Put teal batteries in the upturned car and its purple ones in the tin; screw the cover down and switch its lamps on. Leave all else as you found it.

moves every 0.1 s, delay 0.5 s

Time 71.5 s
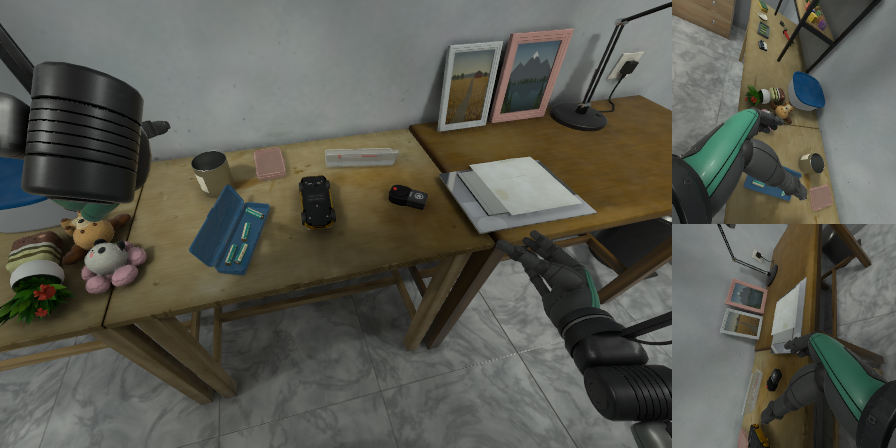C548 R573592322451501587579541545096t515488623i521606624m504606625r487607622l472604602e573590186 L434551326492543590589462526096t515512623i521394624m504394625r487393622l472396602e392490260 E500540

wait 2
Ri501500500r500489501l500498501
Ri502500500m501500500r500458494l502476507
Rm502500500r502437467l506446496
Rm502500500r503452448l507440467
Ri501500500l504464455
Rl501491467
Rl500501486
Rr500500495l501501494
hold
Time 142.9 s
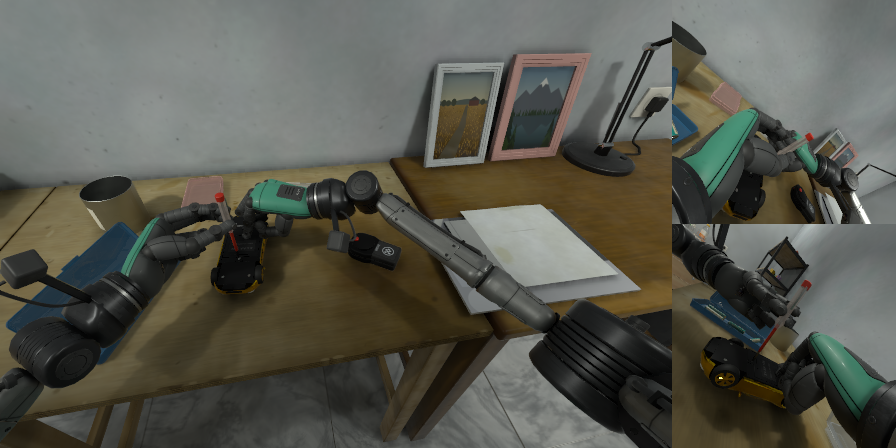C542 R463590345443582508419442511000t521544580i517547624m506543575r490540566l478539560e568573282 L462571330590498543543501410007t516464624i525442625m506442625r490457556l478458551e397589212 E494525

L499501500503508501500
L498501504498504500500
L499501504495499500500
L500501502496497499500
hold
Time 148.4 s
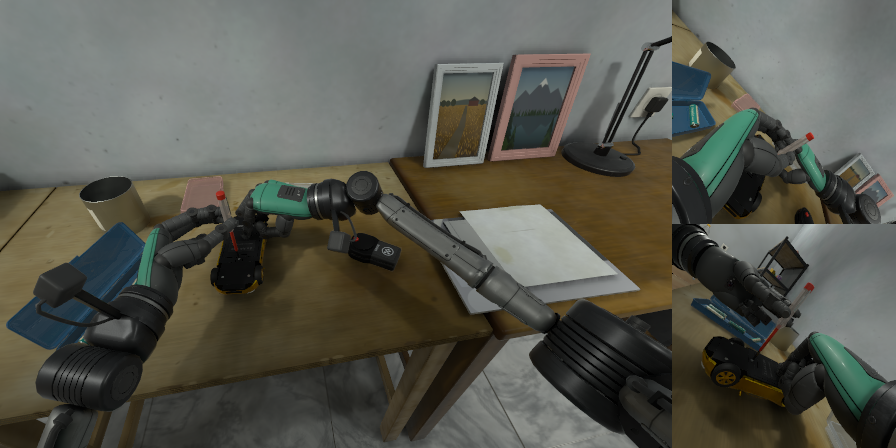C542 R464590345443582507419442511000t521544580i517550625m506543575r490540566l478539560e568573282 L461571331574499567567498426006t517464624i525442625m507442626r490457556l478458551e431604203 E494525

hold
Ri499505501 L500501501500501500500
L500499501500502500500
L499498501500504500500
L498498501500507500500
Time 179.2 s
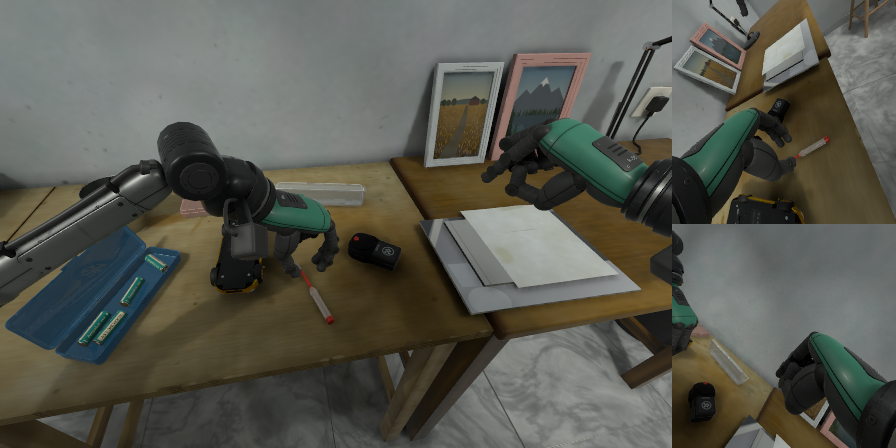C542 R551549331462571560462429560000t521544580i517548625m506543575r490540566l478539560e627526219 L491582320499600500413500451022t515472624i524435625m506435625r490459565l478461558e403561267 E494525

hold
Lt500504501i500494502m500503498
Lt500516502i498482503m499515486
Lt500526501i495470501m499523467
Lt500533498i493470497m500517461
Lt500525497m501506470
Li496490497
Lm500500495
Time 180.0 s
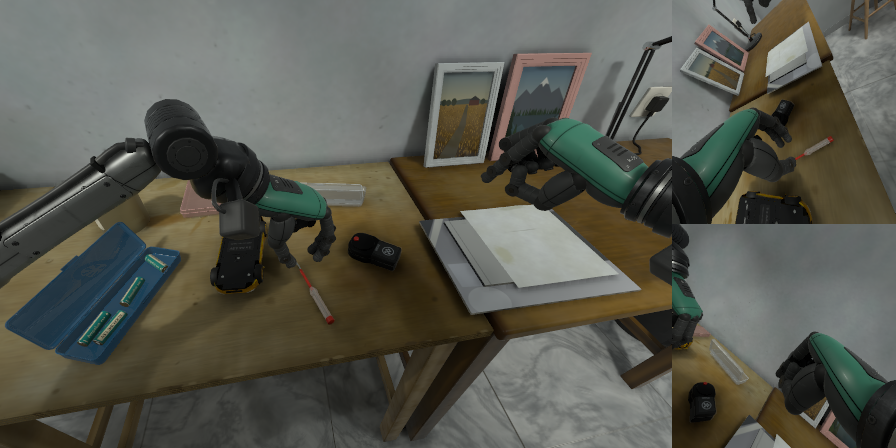C542 R551549331462571560462429560000t521544580i517548625m506543575r490540566l478539560e627526219 L491579321499600500413499451023t515473625i524433626m506435625r490459566l478461559e403559268 E494525

Lm500499496
B500501500
B501509501
B504523502
B506539504
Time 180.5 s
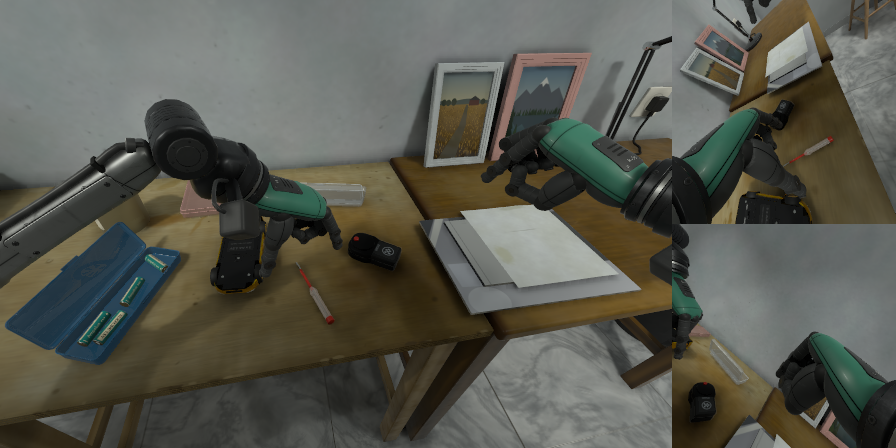C542 R551549331462571560462429560000t521544580i517548625m506543575r490540566l478539560e627526219 L491579321499600500413499451068t515511624i516396624m506458578r490459566l478461559e403559268 E494525

B508550505
B508555505
R499499499500501500500 B508552505
B506543504
B504529503
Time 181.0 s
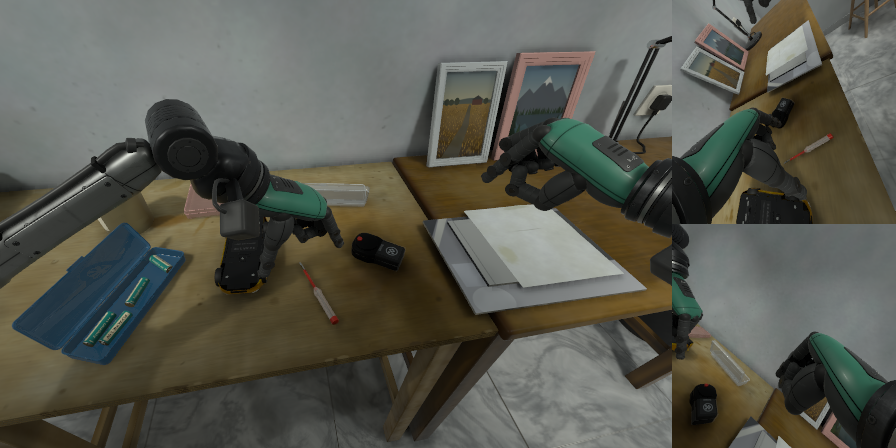C542 R551549331461570560462429559000t521544580i517548625m506543575r490540566l478539560e625526219 L490579321499600500413499451071t515512623i515394624m506457575r490459566l478461559e401559268 E494525

hold
hold
hold
hold
hold
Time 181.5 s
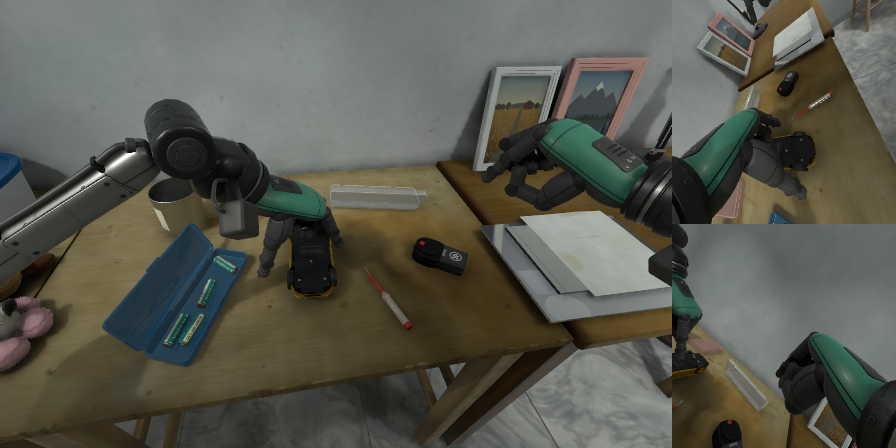C542 R551549331462571560462429560000t521544580i517548625m506543575r490540566l478539560e628527218 L491579321500600500413500451071t515512623i515394624m506457575r490459566l478461559e404559268 E494525

hold
hold
R501500500
hold
hold
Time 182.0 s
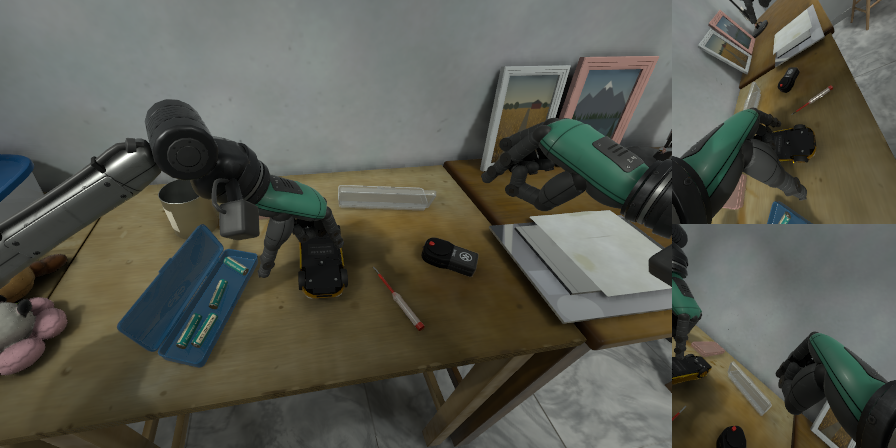C542 R551549330462571560462429560000t521544580i517548625m506543575r490540566l478539560e626527218 L490579321499600500413499451071t515512623i515394624m506457575r490459566l478461559e402559268 E494525

hold
E510500
E528500
E544500
E543500
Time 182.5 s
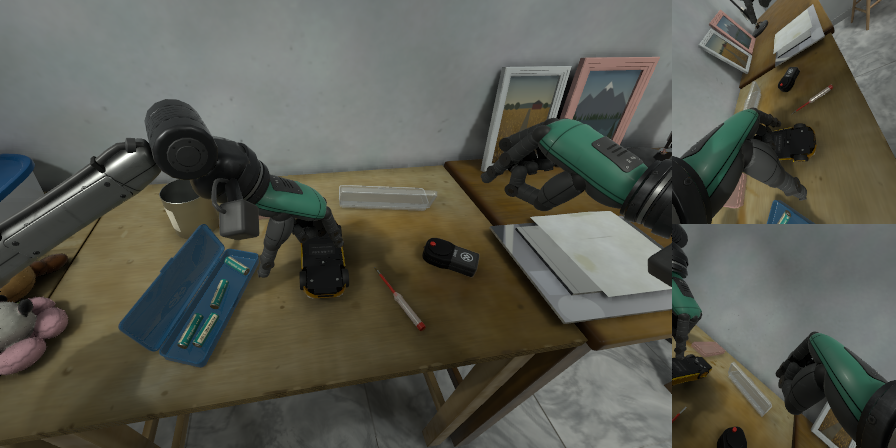C542 R551549331462571560462429560000t521544580i517548625m506543575r490540566l478539560e627527219 L491579321499600500413499451071t515512623i515394624m506457575r490459566l478461559e403559268 E494525

hold
hold
hold
hold
hold
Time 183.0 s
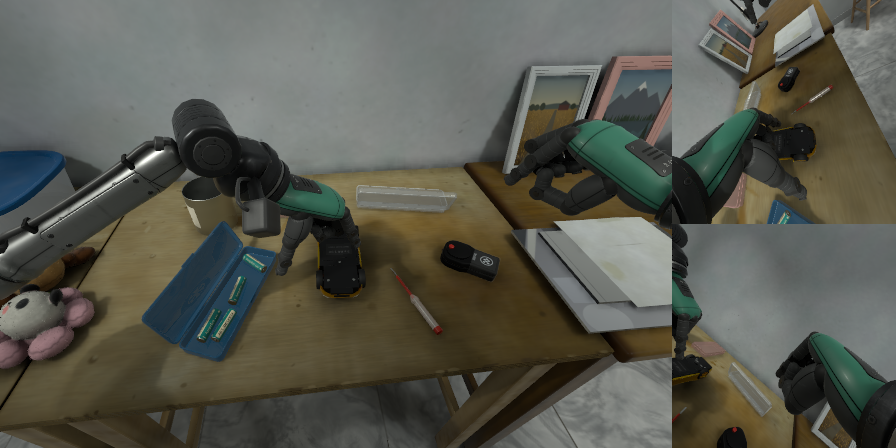C542 R559549326467571562467429563000t521544580i517548625m506543575r490540566l478539560e626527209 L498579321499600500409499458071t515512623i515394624m506457575r490459566l478461559e406559275 E499525

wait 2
L502500502500503500500t500495501i500505501
L504500503499505500500t500490501i500511502
L505500505499506500500t500486501i500512501
L504500505499506499500t500488498i500513495
L504500505499507499500t500489492i500512490
L504499504499507500500t501488483i501512483
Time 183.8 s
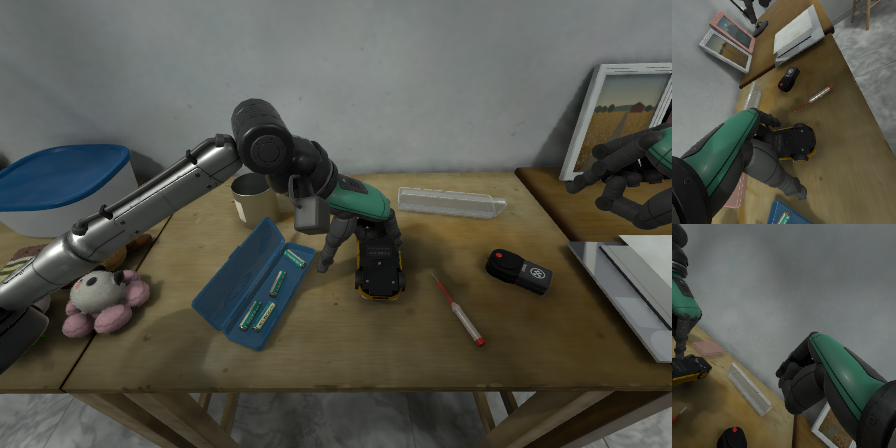C542 R569549320473571565473429565000t521544580i517548625m506543575r490540566l478539560e624527196 L507579321499600500406499467071t515512623i515394624m506457575r490459566l478461559e412559283 E505525

L505499504500507500500t501491485i501510487
L505500504500506500500t500491490i501510493
L504500505499506500500t501489497i501510499
L504500504499506499500t501489499i501512500
L505499504499507499500t501491500i500505500
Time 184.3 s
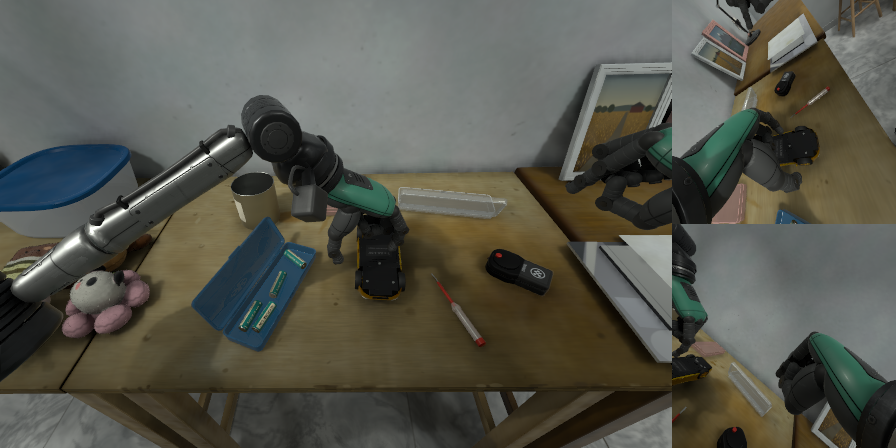C542 R569549320473571565473429565000t521544580i517548625m506543575r490540566l478539560e624527196 L509579323500600498403500477042t515493622i515415620m506457575r490459566l478461559e415559285 E505525

L505500504499507500500t501494500i501505500
L505499505500507500500
L504500505499506500500t499505499i500503499
L504500505499506499500t500501498i501505498m500500498r500500498l501500499
L505500504499506500500t500498500i499500500m500499500r500500501l501500501
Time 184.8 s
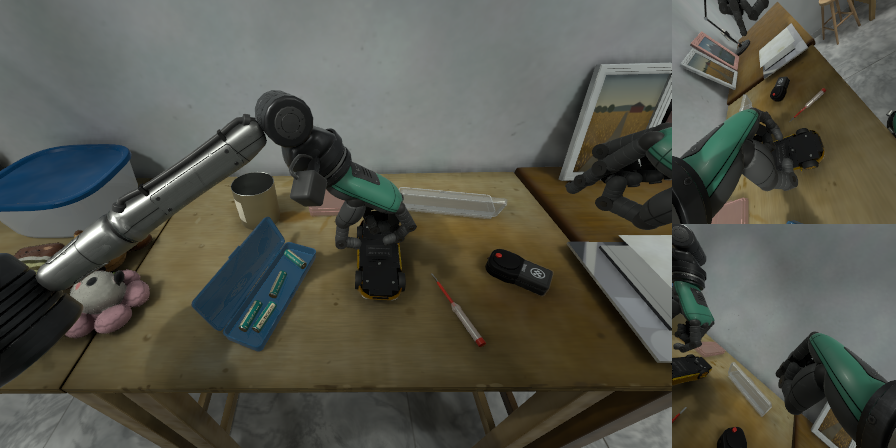C542 R569549320473571565473429565000t521544580i517548625m506543575r490540566l478539560e624527196 L512579325500600497401499488016t517476607i517433608m506457574r490459566l478461559e419559287 E505525

L505500504500507500500t500498500i500501500r500501500l501500500
L505499504500506500500t500500501i499498501m500500501r500500501l500500501
L502500503500504499500t500499500i500501500
Lt500498500i500499500
L499500500500500500500
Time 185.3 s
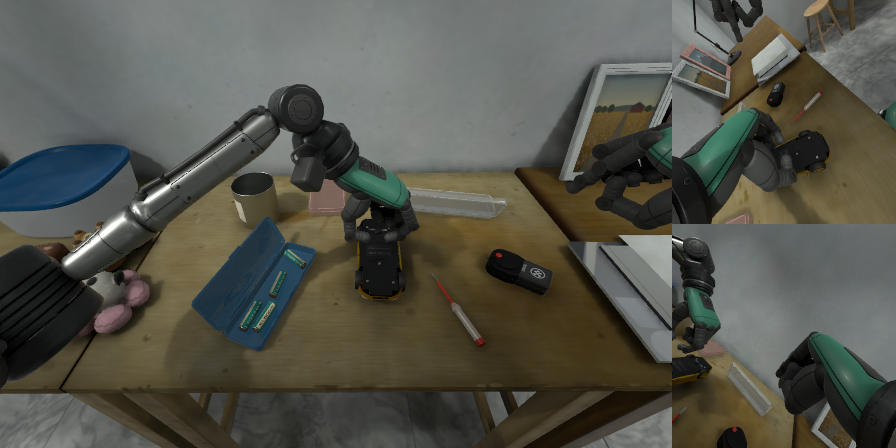C542 R569549320473571565473429565000t521544580i517548625m506543575r490540566l478539560e624527196 L514579327500600495400500500010t517473606i518439607m506457574r490459565l478461559e424558289 E505525

hold
hold
L500508499
L500516499
L499521499
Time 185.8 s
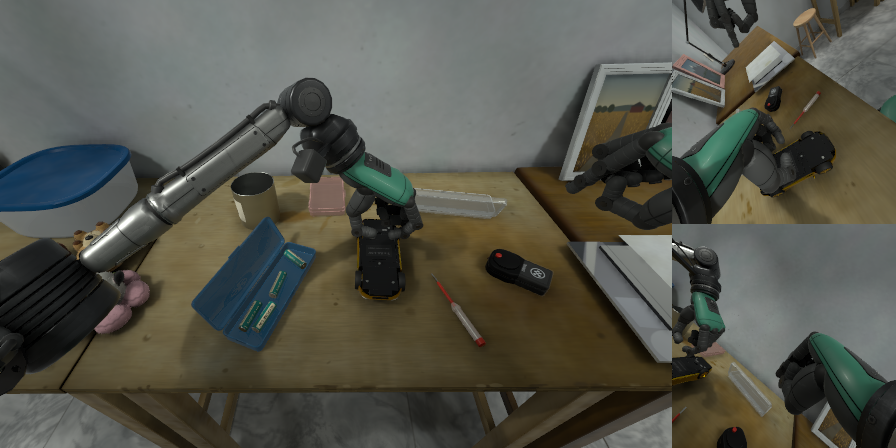C542 R569549320473571565473429565000t521544580i517548625m506543575r490540566l478539560e624527196 L516579329500600495400500509007t517470606i518438607m506457574r490460566l479461560e428557290 E505525

L499520500
L499520499
L500518499
L500512499
hold
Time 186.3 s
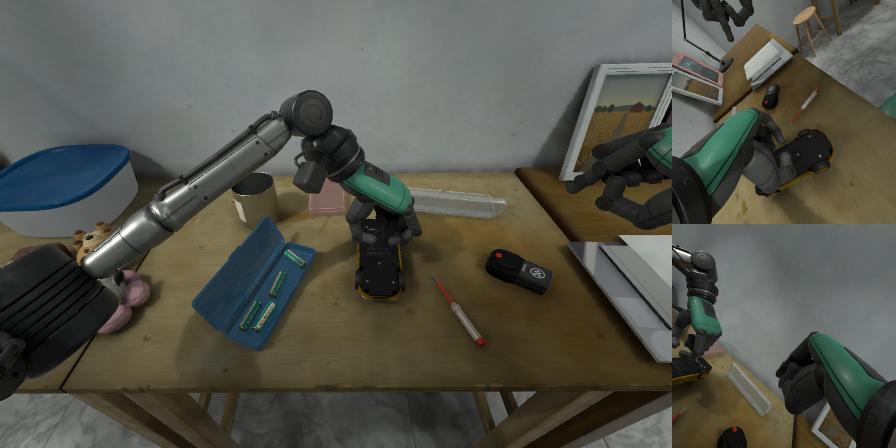C542 R569549320473571565473429565000t521544580i517548625m506543575r490540566l478539560e624527197 L516583329500600495400500508007t517469606i518437607m506457574r490460566l479461560e427558289 E505525

hold
hold
L500502500
L500505499
L500505499
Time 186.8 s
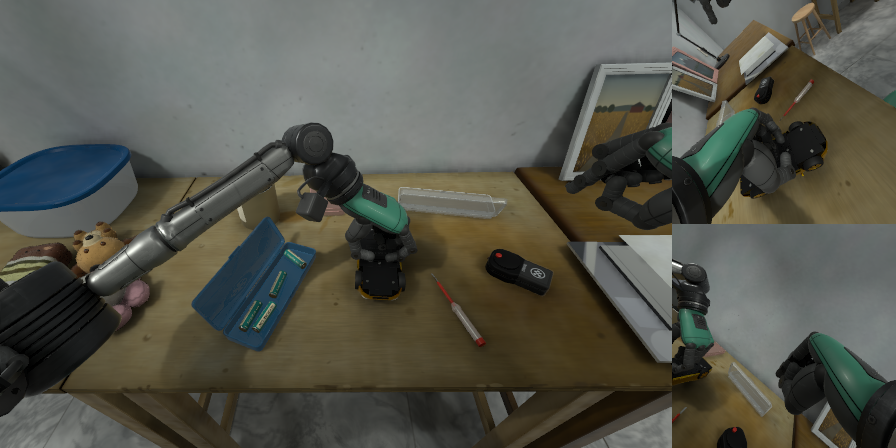C542 R569549320473571565473429565000t521544580i517548625m506543575r490540566l478539560e624527196 L515591328500600495400500508007t517469606i518437607m506457574r490460566l479461560e427563287 E505525

hold
hold
L500500500
L500501500
hold
hold
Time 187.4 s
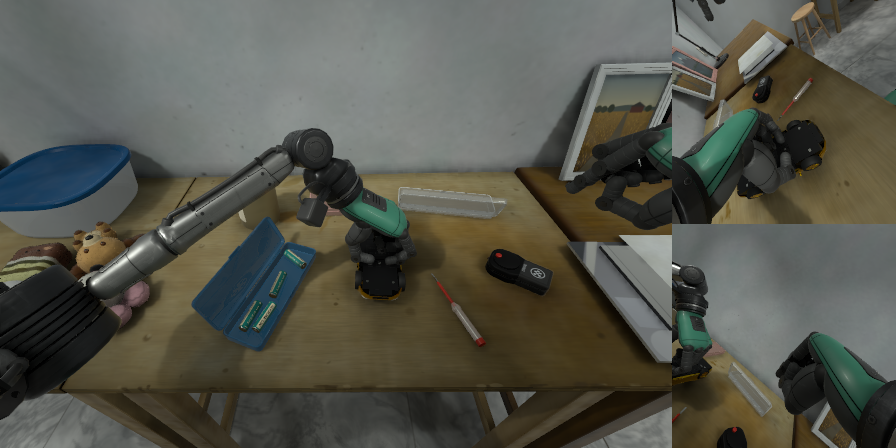C542 R569549320473571565473429565000t521544580i517548625m506543575r490540566l478539560e624527196 L515593328500600495400500508007t517469606i518437607m506457574r490460566l479461560e426563287 E505525

hold
hold
L500500500
hold
hold
L500500499
L500501499
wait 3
L500500500
hold
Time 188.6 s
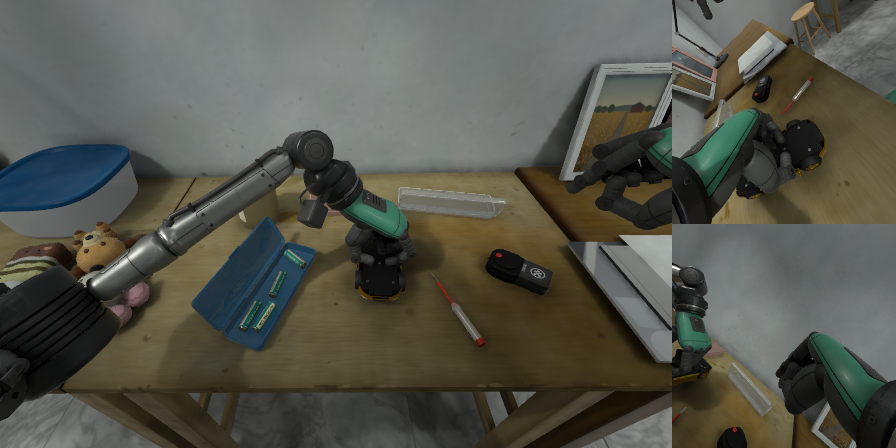C542 R569549320473571565473429565000t521544580i517548625m506543575r490540566l478539560e624527196 L515594328500600495400500508007t517469606i518437607m506457574r490460566l479461560e426564287 E505525

hold
L500500500
L500501500
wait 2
Lt500500501
L500500501
L501500502i499500501
Li500500501
hold
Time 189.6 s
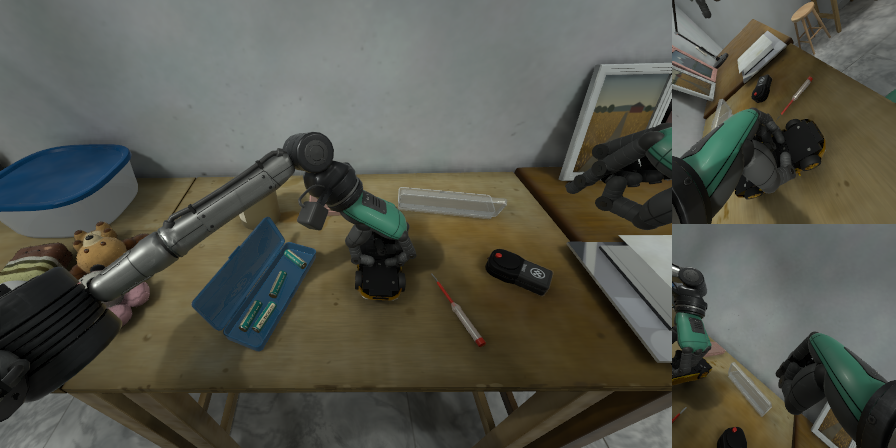C542 R569549320473571565473429565000t521544580i517548625m506543575r490540566l478539560e624527197 L515594328500600495400500508006t517469606i518438607m506457574r490460566l479461560e427564287 E505525

L500500500
hold
hold
Lt500495500i500505500
hold
